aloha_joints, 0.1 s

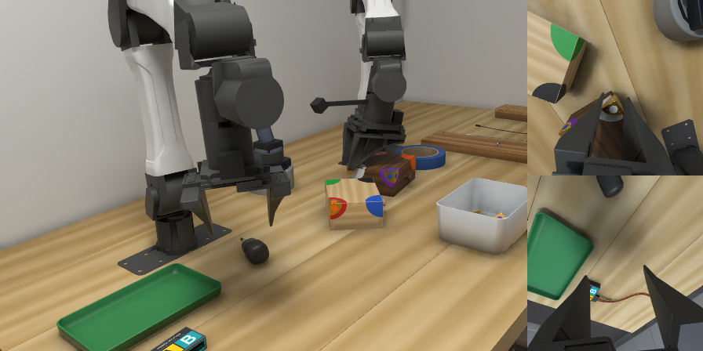R joints -17 -9 114 70 89 25, 268 -342 115, 9 -1 -100, 67 74 5, 75. L joints 51 -12 132 58 80 107, 148 74 60, -11 -14 -98, -82 57 1, 30. Camera 757 -789 407, -66 67 -33, 73 68 -7
[0.898, -0.204, 2.296, 1.009, 1.392, 1.871, 0.40, -0.300, -0.161, 1.986, 1.230, 1.552, 0.434, 1.00]

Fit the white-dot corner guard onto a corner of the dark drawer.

[0.867, -0.197, 2.317, 0.980, 1.387, 1.844, 0.40, -0.300, -0.160, 1.986, 1.230, 1.552, 0.434, 1.00]
